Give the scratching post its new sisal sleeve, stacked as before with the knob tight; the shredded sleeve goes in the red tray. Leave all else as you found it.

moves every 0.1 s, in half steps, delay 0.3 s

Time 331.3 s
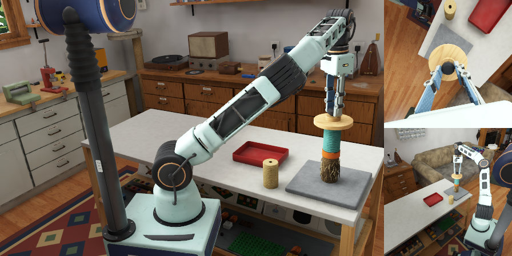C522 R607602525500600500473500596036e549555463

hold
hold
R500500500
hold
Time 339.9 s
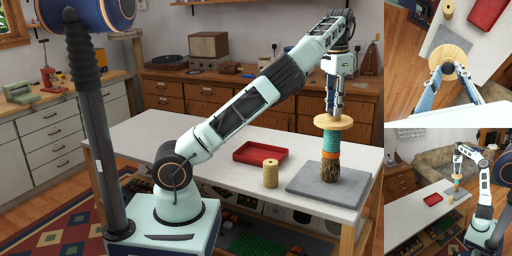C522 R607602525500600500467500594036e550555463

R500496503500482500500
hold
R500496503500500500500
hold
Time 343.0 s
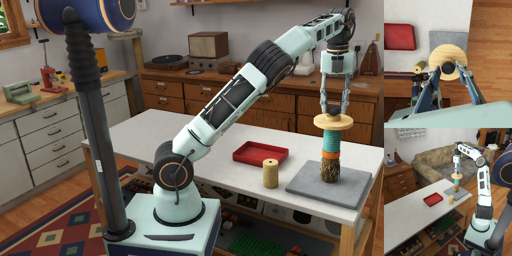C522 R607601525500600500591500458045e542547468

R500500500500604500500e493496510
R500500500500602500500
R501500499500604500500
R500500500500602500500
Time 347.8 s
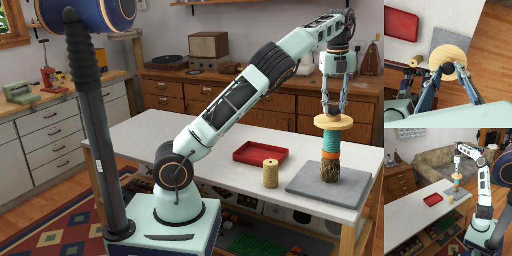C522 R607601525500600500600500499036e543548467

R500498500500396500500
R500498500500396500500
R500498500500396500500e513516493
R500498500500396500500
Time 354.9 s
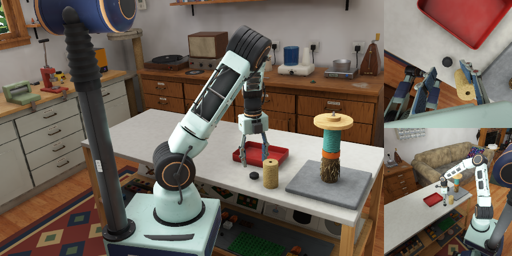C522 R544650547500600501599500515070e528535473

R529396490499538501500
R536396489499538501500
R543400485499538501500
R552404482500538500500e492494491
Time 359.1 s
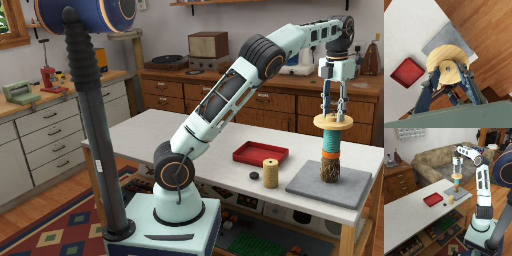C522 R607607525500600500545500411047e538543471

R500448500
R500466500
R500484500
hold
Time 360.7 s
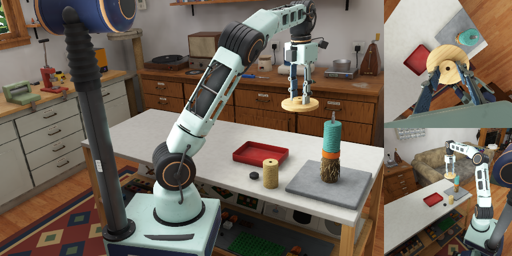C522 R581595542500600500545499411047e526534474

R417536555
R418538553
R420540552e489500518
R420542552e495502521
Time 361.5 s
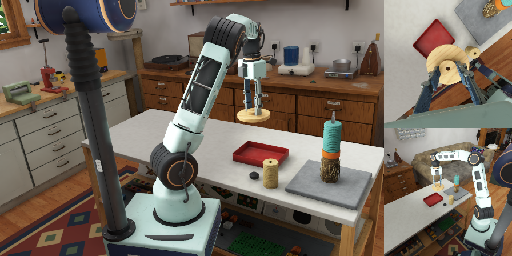C522 R543613567500600499545499411047e516531484

R429556547e497518541
R430562545e497520544
R432564544e497524547
R435568541e497526549
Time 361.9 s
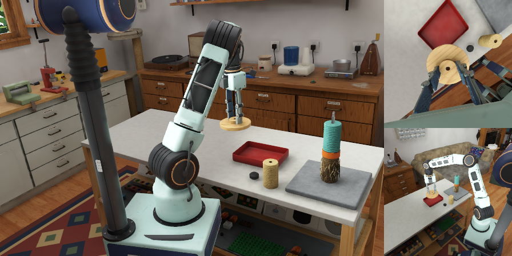C522 R526625578500600499545499411047e516534493

R439572540e495530551
R442578537e496534552
R451584532e495538551
R461588525e497538547
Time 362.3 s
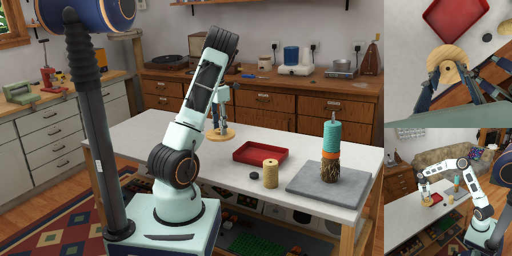C522 R513638586500600499545499411047e515539502

R472586517e500538541
R484572509e503532530
R494552503e503522519
R500530500e504512510
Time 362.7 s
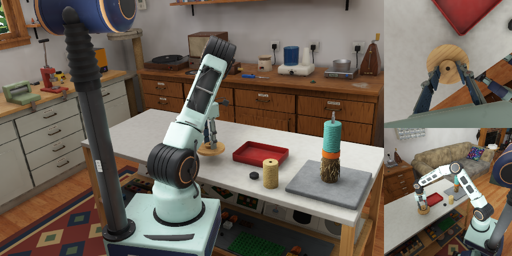C522 R502660593500600499545499411047e514550516

R500516500
R500506500
hold
hold
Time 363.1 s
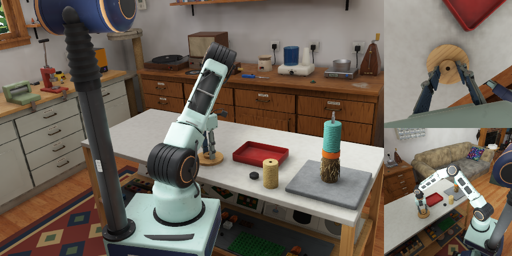C522 R502668593500600500545500411047e515553519

R500502500500498500510
hold
R500502500500500500500
hold
R500492500501500499521
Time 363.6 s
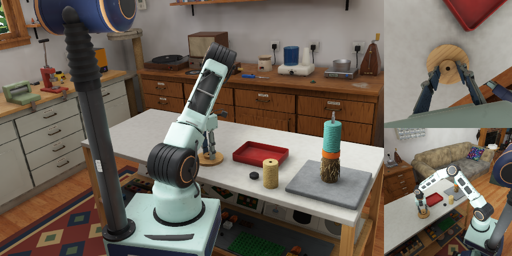C522 R502668593500600500546500411049e515553519

R500478500
R510458493500506497500
R529436481503512494500
R547424468505516490500
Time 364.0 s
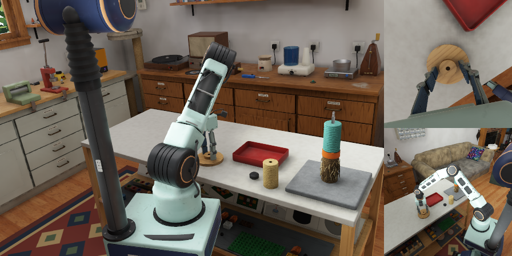C522 R502666593501600500545500411074e514552518

R560422459503518489500e494446437
R567430455502518490500
R573436452503518489500
R574438448502518487500
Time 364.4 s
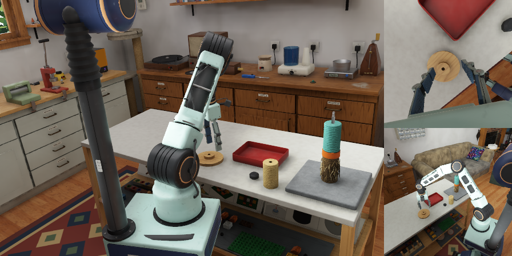C522 R509653588506600503537500407078e512543511

R576440447500518489500
R577442448500518489500
R579444447502520487500
R582446447501520486500
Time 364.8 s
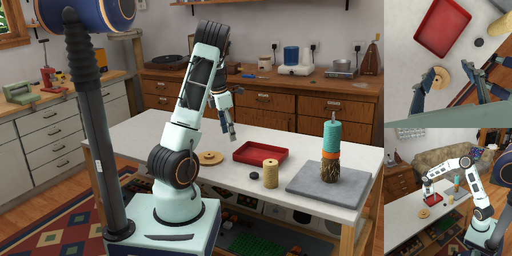C522 R527637576516599504522500402078e508531494

R583448445499518487500e490484463
R583452445499518487500
R584454444499520487500
R584456444499520487500
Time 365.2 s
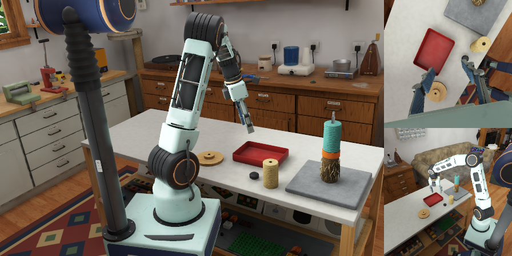C522 R543626566525597503509500400078e504526486

R584458444499518487500
R586460443499518487500
R587464441496518487500
R587468441496518487500
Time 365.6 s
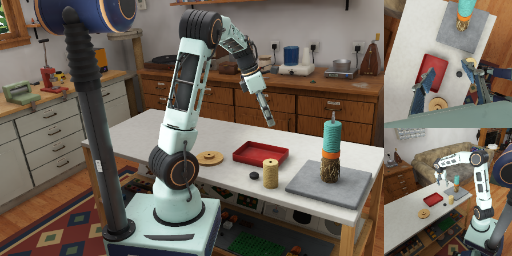C522 R561616553533594499495500400078e502523479

R589474440496520487500
R589480440496520487500e524506494
R584488444496518487500
R570496455498514489500
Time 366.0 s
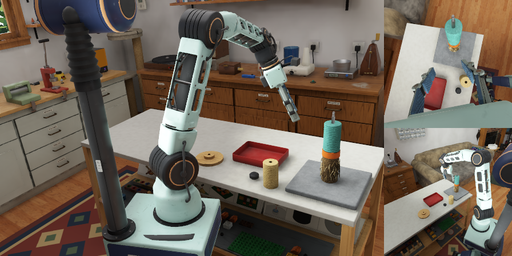C522 R583607538542590491479500402078e503523476

R547498471499508493500
R523502484499504496500
R510502493
hold
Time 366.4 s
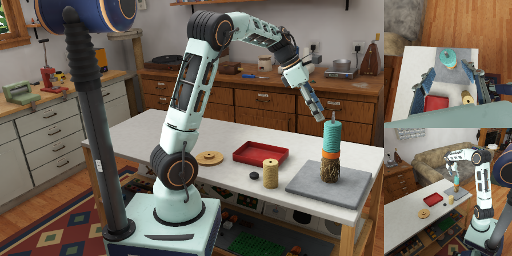C522 R597606529546587485469500405078e508524476

hold
R504506499
R509516498
R517532495
R523544492
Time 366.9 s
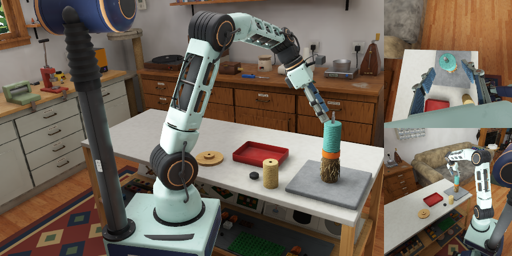C522 R600606528547587484468500405078e509525476

R523542492
R519534494500500500485
R512522495
R507516496
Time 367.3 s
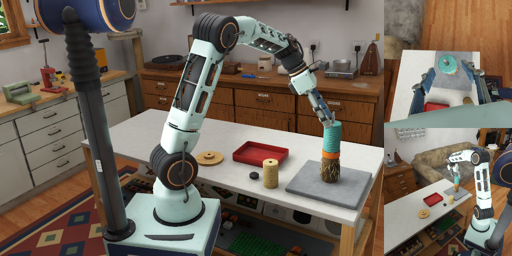C522 R603613527547587484468500405078e512527477

hold
R501502501
hold
R500500500500500500482
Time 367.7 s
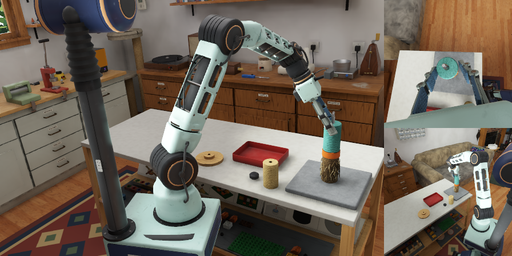C522 R606618525547587484468500405063e515528478

hold
hold
hold
hold
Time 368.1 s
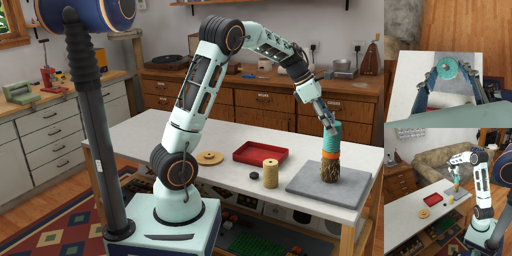C522 R606618525547587484468500405063e515528478

hold
hold
hold
R500486500
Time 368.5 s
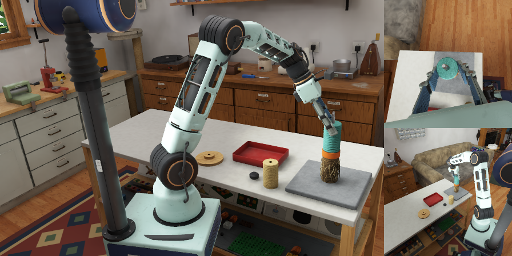C522 R606618525547587484468500405054e515528478

R500470500
R500442500
R500418500
R500400500e486492488
R500396500e491494490
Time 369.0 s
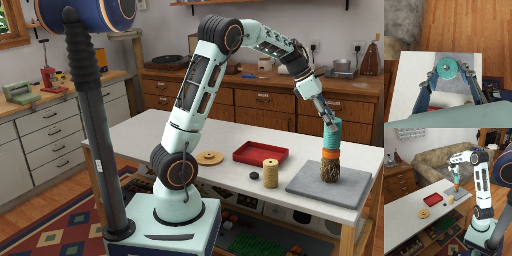C522 R606614525547587484468500405054e514528478

R501402499e493496495
R500414500e496498501
R500434500e499500501
R500460500
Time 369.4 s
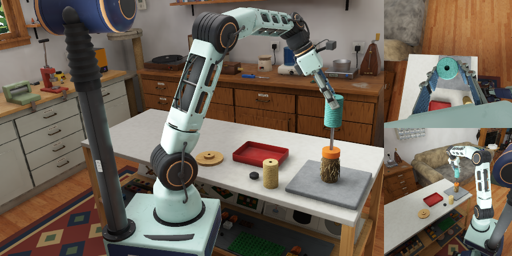C522 R606590525547587484468500405054e510526475

R503482500
hold
hold
hold
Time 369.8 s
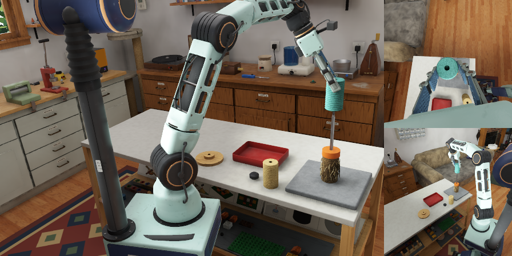C522 R606580525547587484468500405054e510526475

R491496511
R481494526
R464504549
R452524566499500499500
R450550570
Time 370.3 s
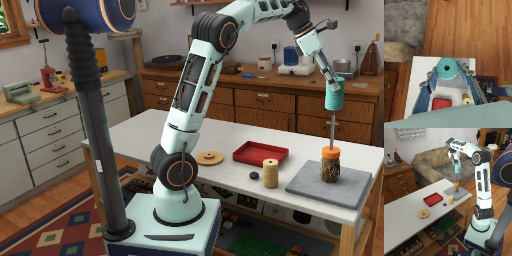C522 R605579527547587484468500405054e510526476

R453570565
R459584556
R462590551
R467596544e515514525
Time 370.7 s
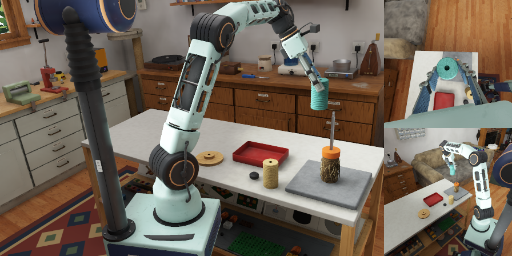C522 R596585539548586483468500405054e509527481

R470598538e520518525
R474600534
R477602532
R479604527
